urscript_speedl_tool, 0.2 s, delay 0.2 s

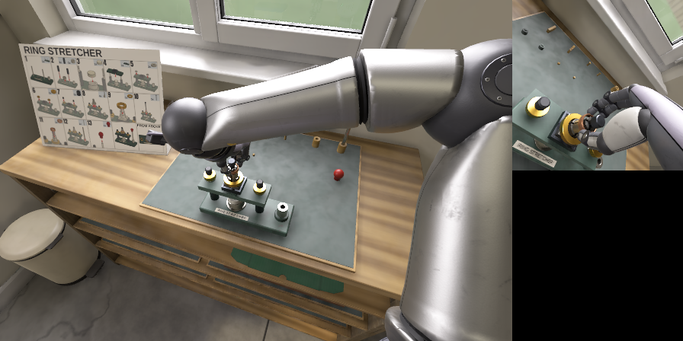R -50 367 334, 0 100 0, 47 0 88, 21, tips 13 23 104, 20 57 105, 5 56 105, -9 36 47. Base. Head -12 49. Camera 1337, 0 75 66, 100 0 0

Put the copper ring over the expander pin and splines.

speedl(in_tool([0.000, 0.000, 0.000, 0.00, 0.00, 0.00]), a=5)
rq_move(237)
set_thumb([0.000, 0.000, 0.000])
set_index([0.000, 0.000, 0.000])
set_middle([0.000, 0.000, 0.000])
set_ring([0.000, 0.000, 0.000])
set_base([0.000, 0.000, 0.00])
set_head([0.00, 0.00])
